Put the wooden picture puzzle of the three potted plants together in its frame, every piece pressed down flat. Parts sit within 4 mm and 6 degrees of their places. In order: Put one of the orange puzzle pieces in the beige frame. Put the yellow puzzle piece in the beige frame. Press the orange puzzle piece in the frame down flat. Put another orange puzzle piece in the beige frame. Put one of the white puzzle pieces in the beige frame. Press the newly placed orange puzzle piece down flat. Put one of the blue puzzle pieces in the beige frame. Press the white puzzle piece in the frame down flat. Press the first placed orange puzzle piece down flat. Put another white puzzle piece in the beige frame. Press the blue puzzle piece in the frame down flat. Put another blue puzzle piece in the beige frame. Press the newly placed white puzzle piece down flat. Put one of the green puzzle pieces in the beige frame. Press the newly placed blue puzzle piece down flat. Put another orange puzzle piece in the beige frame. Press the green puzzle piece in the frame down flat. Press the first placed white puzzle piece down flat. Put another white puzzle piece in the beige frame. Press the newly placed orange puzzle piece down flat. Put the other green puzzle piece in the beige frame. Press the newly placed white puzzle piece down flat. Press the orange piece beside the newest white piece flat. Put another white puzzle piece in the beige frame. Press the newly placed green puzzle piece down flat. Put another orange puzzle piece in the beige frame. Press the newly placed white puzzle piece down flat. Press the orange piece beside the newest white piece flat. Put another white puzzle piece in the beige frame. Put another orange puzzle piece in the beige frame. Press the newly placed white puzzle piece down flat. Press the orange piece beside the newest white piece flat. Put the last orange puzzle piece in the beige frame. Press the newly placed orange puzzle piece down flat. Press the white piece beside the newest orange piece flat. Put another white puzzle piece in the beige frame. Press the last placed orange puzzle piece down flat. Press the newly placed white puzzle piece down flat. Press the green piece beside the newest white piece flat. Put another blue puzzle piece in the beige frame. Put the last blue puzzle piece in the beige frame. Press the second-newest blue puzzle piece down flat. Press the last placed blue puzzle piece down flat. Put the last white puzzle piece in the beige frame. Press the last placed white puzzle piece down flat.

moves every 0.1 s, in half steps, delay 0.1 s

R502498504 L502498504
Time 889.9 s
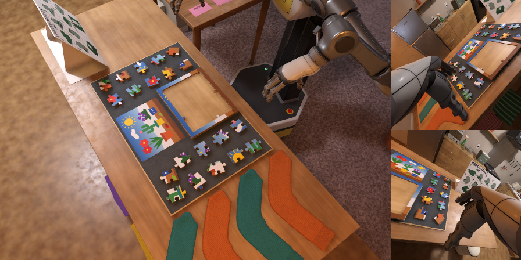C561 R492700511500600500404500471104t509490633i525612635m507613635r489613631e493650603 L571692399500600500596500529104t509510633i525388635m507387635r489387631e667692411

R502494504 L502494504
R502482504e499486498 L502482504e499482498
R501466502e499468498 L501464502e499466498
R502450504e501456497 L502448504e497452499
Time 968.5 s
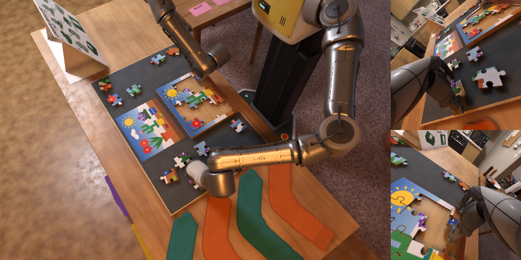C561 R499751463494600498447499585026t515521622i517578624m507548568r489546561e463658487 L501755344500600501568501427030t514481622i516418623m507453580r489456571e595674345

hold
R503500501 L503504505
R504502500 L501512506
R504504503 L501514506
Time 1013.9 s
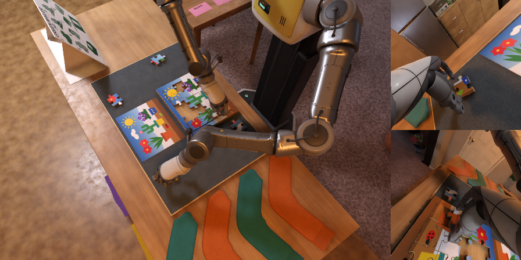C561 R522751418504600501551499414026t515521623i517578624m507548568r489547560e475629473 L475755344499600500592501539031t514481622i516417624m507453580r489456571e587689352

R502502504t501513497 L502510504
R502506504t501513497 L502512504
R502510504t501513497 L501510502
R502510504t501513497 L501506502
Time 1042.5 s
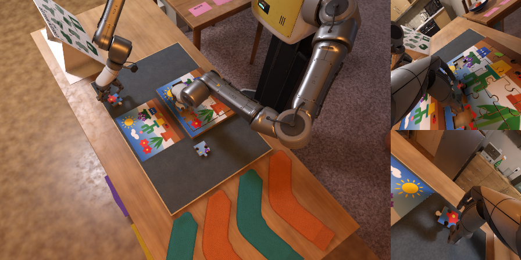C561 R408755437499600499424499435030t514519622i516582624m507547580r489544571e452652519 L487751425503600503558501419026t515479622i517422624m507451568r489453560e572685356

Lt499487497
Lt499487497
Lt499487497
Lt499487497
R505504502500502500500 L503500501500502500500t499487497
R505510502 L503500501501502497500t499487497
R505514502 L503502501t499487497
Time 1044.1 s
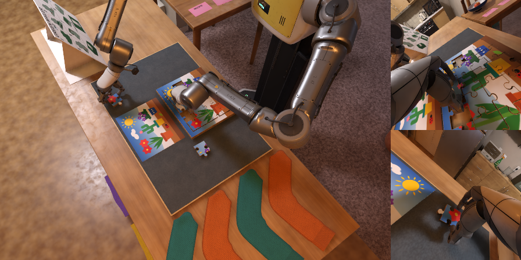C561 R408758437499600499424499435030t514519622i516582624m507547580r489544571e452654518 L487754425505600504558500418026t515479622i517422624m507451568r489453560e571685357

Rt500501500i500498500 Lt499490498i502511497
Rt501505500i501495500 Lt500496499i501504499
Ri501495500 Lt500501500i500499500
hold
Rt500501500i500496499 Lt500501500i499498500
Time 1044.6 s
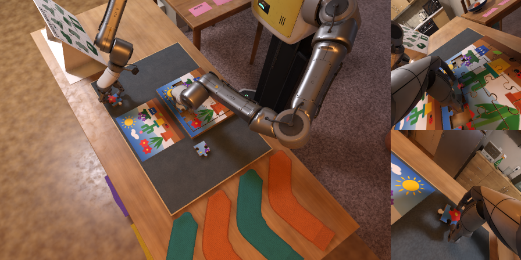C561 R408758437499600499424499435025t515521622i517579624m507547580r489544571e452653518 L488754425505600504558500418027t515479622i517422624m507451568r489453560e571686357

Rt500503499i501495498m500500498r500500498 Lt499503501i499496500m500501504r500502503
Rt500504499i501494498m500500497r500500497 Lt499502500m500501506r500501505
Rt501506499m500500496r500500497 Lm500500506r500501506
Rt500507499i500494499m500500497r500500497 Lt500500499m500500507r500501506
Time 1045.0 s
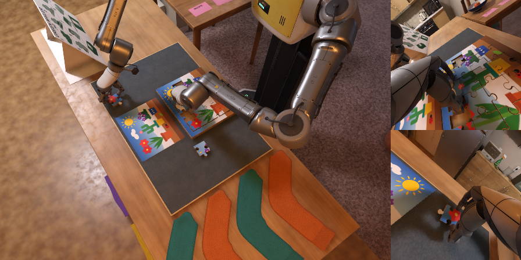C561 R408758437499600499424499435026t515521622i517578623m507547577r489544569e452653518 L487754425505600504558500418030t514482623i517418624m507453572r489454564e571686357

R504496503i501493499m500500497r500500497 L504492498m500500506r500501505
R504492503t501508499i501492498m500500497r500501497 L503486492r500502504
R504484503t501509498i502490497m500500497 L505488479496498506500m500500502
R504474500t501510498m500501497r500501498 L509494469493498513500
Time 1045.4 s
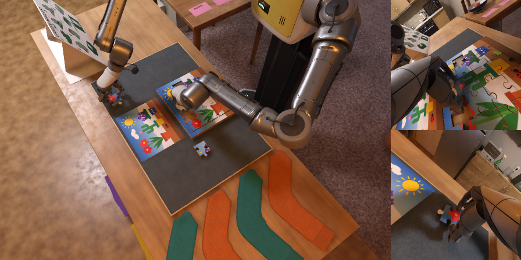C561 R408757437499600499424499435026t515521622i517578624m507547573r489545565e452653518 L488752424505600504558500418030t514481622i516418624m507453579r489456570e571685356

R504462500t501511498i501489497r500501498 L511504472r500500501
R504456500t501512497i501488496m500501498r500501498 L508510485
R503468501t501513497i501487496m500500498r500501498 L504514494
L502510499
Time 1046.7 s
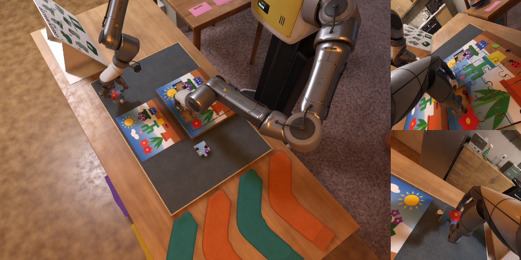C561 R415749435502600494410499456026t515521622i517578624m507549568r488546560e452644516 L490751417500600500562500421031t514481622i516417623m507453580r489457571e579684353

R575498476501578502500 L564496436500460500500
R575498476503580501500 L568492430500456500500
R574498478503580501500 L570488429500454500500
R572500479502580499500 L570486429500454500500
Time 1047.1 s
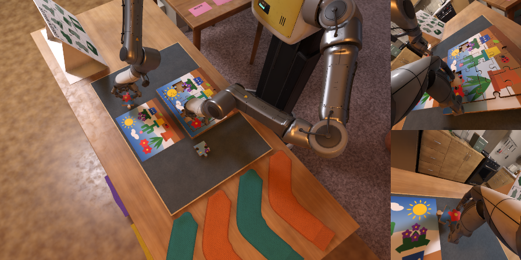C561 R429749430498600492400499509026t515521622i517578624m507549568r488546560e456645501 L502750405499600500580501440031t514481622i517417623m507453580r489457571e598685348

R573500481502578499500 L570486429500454500500
R572500479502578499500 L568488430499452498500
R572500479502578499500 L569488432499452498500
R572500479502580499500 L569486432499454498500
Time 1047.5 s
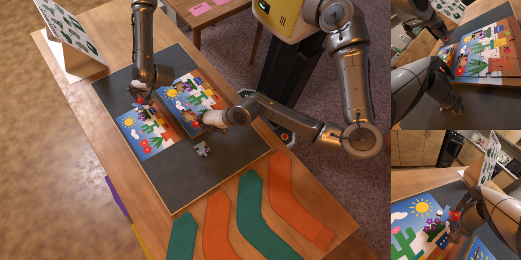C561 R443749426494600494420499560026t515521622i517578624m507549568r488546560e463652486 L516747390499600501595501470031t514481622i517417623m507453580r489457571e620685347

R573500481502580499500 L568486430499454498500e583470505
R572500479502578499500 L567486433497456499500
R571500480502578499500 L557490444497462499500
R571500480499578498500 L546492457500470500500
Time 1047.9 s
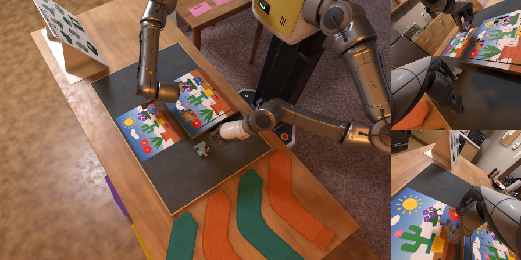C561 R457749421492600499464499593026t515521622i517578624m507549568r488546560e473661474 L530744376500600500600500502031t514481622i517417623m507453580r489457571e638679348

R569500481499578498500 L529494470500480500500
R570500483499578498500 L518494482499488498500
R570500483500578500500
R569498481500576500500 L503498501
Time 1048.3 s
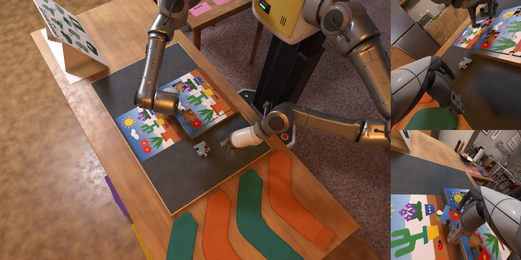C561 R471749417493600503519499598026t515521622i517578624m507549568r488546560e481670467 L537743368500600501598500518031t514481622i517417623m507453580r489457571e646676350

R567498482499576498500 L502498504498500501500
R565498483499574498500
R556500487499564498500
R546500488497552499500 L499498503
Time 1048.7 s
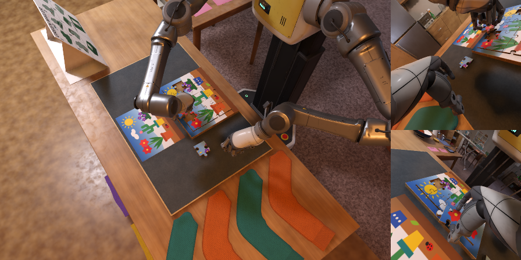C561 R485749413496600507567498574026t515521622i517578624m507549568r488546560e483676467 L537743368500600500598500518031t514481622i517417623m507453580r489457571e646676350

R530502494497534499500
R517504498497520499500
R508508503
R504508503
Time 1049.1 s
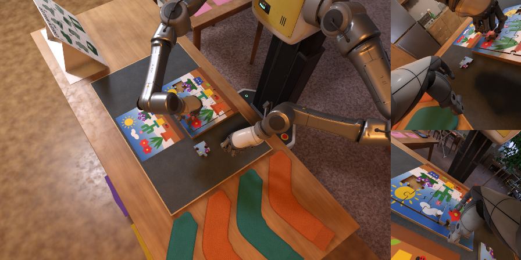C561 R492749411497600507585498553026t515521622i517578624m507549568r488546560e481680470 L537743368500600500598500518031t514481622i517417623m507453580r489457571e646676350

R502504504
hold
hold
R500498504500502500500
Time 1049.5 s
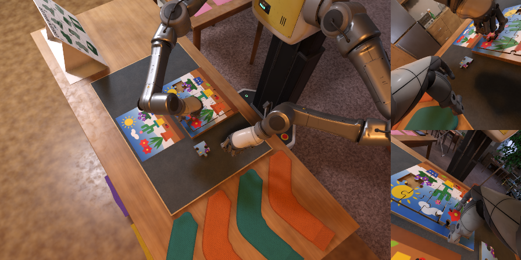C561 R493751410498600507585498553026t515521622i517578624m507549568r488546560e481680471 L537743368500600500598500518031t514481622i517417623m507453580r489457571e646676350

hold
L500498504
hold
hold
hold
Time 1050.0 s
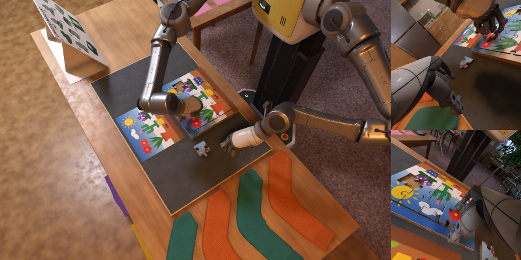C561 R492751411498600507585498552026t515521622i517578624m507549568r488546560e481681471 L537743368500600500598500518031t514481622i517417623m507453580r489457571e646676350

R503500501505500502500
R503500501510500506500
R503500501
R501500502
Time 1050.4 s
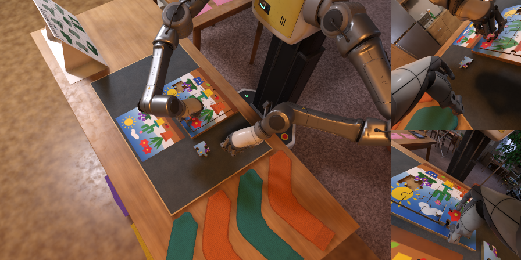C561 R493751410496599511585498552026t515521622i517578624m507549568r488546560e483680469 L537743368500600500598500518031t514481622i517417623m507453580r489457571e646676350

R500506504
R501508506
R502508504
R502504504
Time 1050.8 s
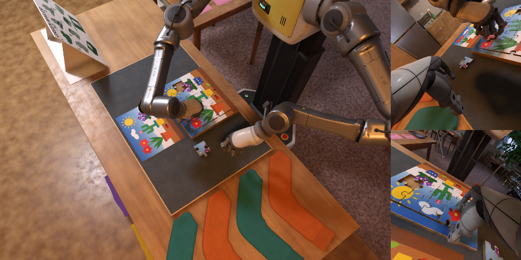C561 R492753410495599511586498552026t515521622i517578624m507549568r488546560e484681468 L537743368500600500598500518031t514481622i517417623m507453580r489457571e646676350

hold
hold
hold
hold
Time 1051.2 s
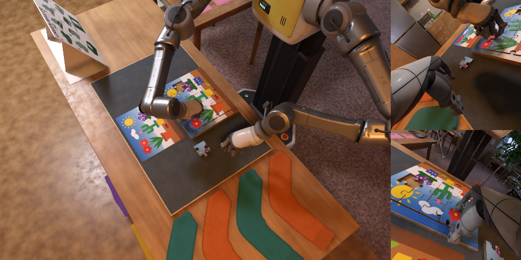C561 R493753410495599511585498552026t515521622i517578624m507549568r488546560e485681468 L537743368500600500598500518031t514481622i517417623m507453580r489457571e646676350

hold
R498498505
hold
hold
hold
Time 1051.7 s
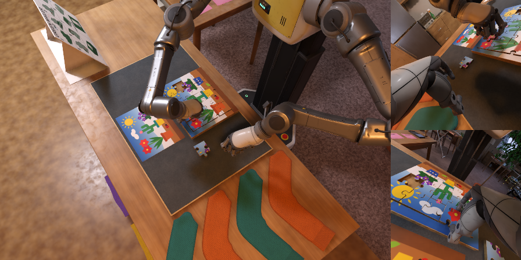C561 R492753411495599511585498552026t515521622i517578624m507549568r488546560e484681468 L537743368500600500598500518031t514481622i517417623m507453580r489457571e646676350

Rt501510498i502489496
Rt500504500i500496499
Rt500499500i500501500
hold
Rt500498500i500502500
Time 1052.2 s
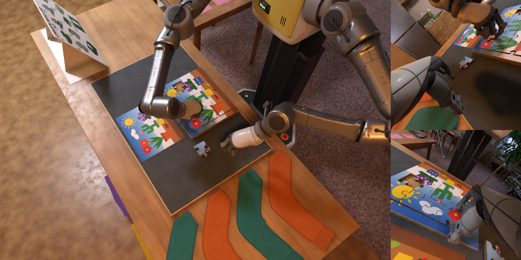C561 R492753411495599511585498552027t515521623i517578624m507549568r488546560e484681468 L537743368500600500598500518031t514481622i517417623m507453580r489457571e646676350

Rt499497501i499504500m500499503r500499503
Rm500498507r501498506
Rt500500499m500498508r501497507
Rm500500506r500499506
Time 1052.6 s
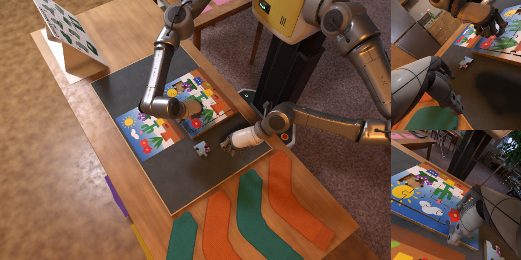C561 R492753411495599511585498552031t514518623i516582624m507547573r489544565e484681468 L537743368500600500598500518031t514481622i517417623m507453580r489457571e646676350

R497492504m500500505r500500504
R494486501r500500503
R479486499490502494500
R468494498479502488500
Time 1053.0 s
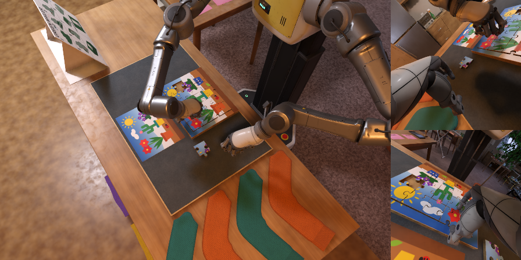C561 R491752410495599511585498552029t515519622i516582624m507547580r489543571e484681468 L537743368500600500598500518031t514481622i517417623m507453580r489457571e646676350

R469506500482500491500
R485512501491500496500
R498514501
R501510502
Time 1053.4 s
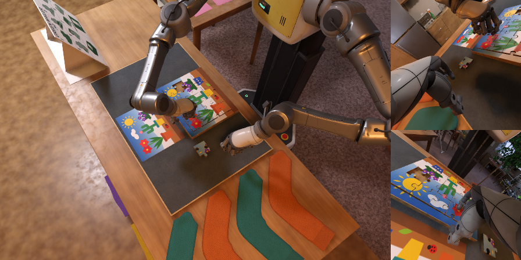C561 R486753409501600501586498551029t515519622i516582624m507547580r489543571e481681471 L537743368500600500598500518031t514481622i517417623m507453580r489457571e646676350

hold
hold
hold
R502492504 L484502508500494500500
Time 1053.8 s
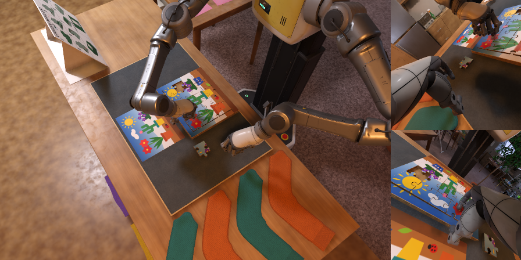C561 R486754409501600501586498551029t515519622i516582624m507547580r489543571e482682470 L537743368500600500598500518031t514481622i517417623m507453580r489457571e646676350

R501484506498498501500 L465508515500488500500
R495478521498492501500i500500499 L438518524500480500500
R486480538500486500500 L415524531500472500500
R477488565500474500500 L396528539498466501500
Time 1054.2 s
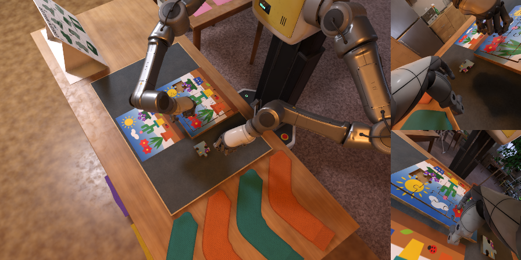C561 R486751411501600500584499554029t515519622i516582623m507547580r489543571e480681472 L528746371500600501596500528031t514481622i517417623m507453580r489457571e639685350

R469494589500462500500 L390526540498464501500e364600532
R461494609500454500500 L403520538498468501500e376574533
R456490618502450499500 L422512532496474502500
R455486623502448499500e445456577 L450512521496482502500
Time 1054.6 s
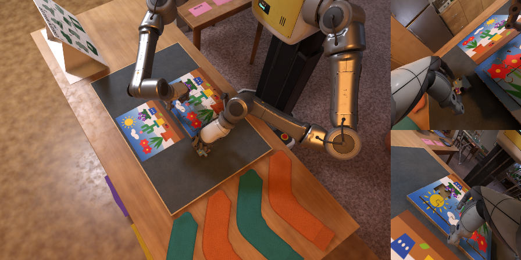C561 R478750429500600499566500575030t515519622i516582623m507547580r489543571e469678485 L507751378500600501587500550031t514481622i517417623m507453580r489457571e615704356

R456484623502446499500e449444577 L471514513498488501500
R455484623502446499500e455448581 L487516506
R454484622502448499500e463454581 L496512504
R454486622502448499500 L501506502
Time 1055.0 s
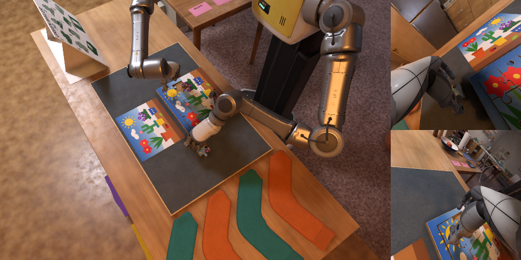C561 R469748453500600499534501594030t515519622i516582623m507547580r489543571e457667503 L502755380500600500583500556031t514481622i517417623m507453580r489457571e606710360

R454484622502448499500
R454484622503448501500
R455484619503448501500
R463488601503456501500
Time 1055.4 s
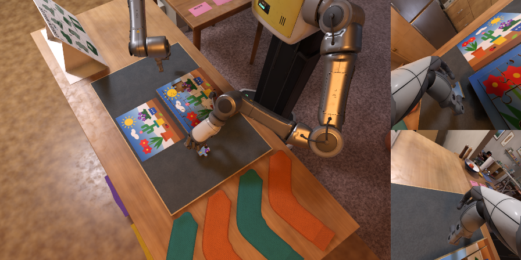C561 R460745478500600499498501600030t515519622i516582623m507547580r489543571e451658523 L502755380499600500583501556031t514481622i517417623m507453580r489457571e606710360

R471490580503466501500
R480492553503476501500
R488494530503486501500
R496496513
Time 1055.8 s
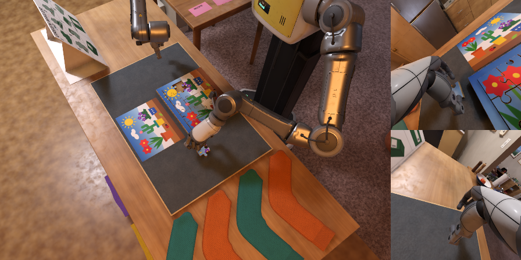C561 R454743492500600499476501597030t515519622i516582623m507547580r489543571e450651538 L502755380499600500583501556031t514481622i517417623m507453580r489457571e606710360

hold
R501498502500500500500
hold
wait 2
R502500499
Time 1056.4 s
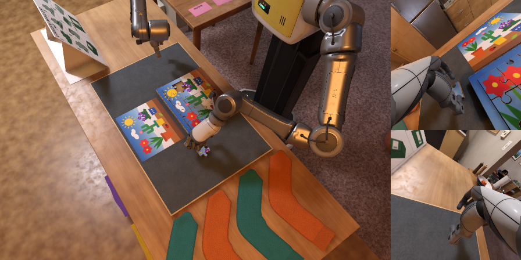C561 R453743493500600500475500597030t515519622i516582623m507547580r489543571e450650539 L502755380499600500583501556031t514481622i517417623m507453580r489457571e606710360

L502500499
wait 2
R503498501
L503498501
L503502501
L503508501
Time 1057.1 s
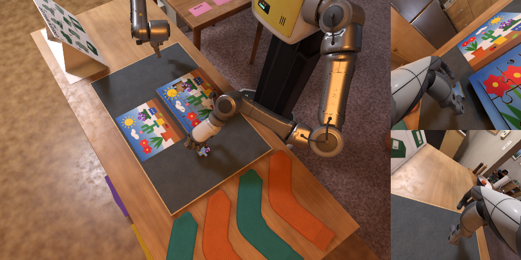C561 R453743493500600500475500597030t515519622i516582623m507547580r489543571e450650539 L502755380499600500583501556031t514481622i517417623m507453580r489457571e606710360

L503512501
L503512501
L503508501
L501504502
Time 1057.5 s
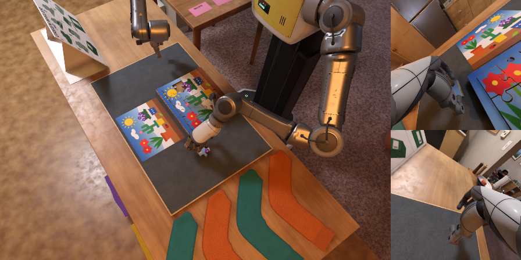C561 R453743493500600500475500597030t515519622i516582623m507547580r489543571e450650539 L502757380499600500583501556031t514481622i517417623m507453580r489457571e606711361

hold
hold
hold
Lt500497500i500504500
Lt501495500i501505500
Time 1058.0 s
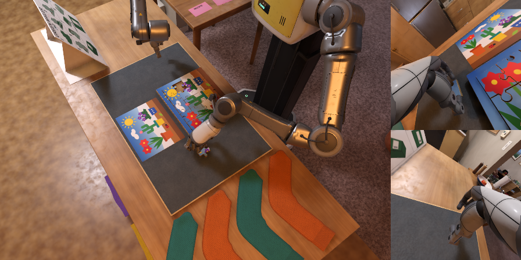C561 R453743493500600500475500597030t515519622i516582623m507547580r489543571e450650539 L502758380499600500583501556030t514481622i517417623m507453580r489457571e606712361

Li501505500
Li500503500
Lt500499500i500504499r500500499
Lt500497499i501505498m500500498r500500497
L502498499t500495499i501506499m500500496
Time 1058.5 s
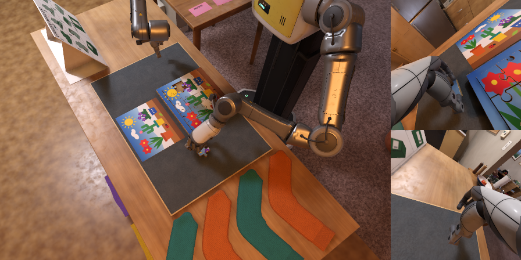C561 R453743493500600500475500597030t515519622i516582623m507547580r489543571e450650539 L502758380499600500583501556026t515479622i517422623m507453580r489457571e606712361

L503494501t501493499i501507499r500500497
L503488501t501492499m500500497r500500497
L501480502t501491498i501509497m500500497r500500497
L500474500t501491498i501510497m500500497r500499497
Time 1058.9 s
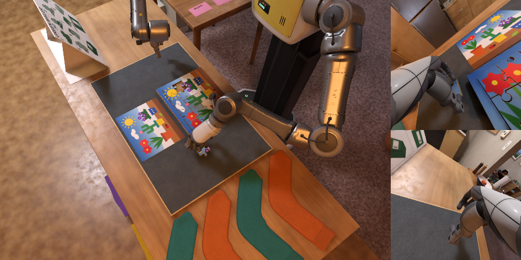C561 R453743493500600500475500597030t515519622i516582623m507547580r489543571e450650539 L502757380499600500583501556026t515479622i517422624m507453575r489457567e606711361

L503466501t501490498i502511497m500500497
L503470501t501489498i502512496m500500497r500499498
Lt501488498m500500497r500499498
L501494502t501487497i501513495m500499497r500499498
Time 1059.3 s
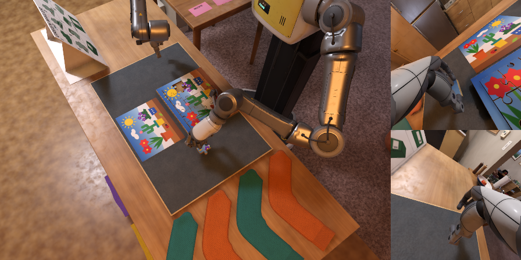C561 R453743493500600500475500597030t515519622i516582623m507547580r489543571e450650539 L502751380499600500583501556026t515479622i518422624m507452571r489455564e606709360

hold
Lt501487497r500499498
R494498496 L498494510
R479498488 L495486525
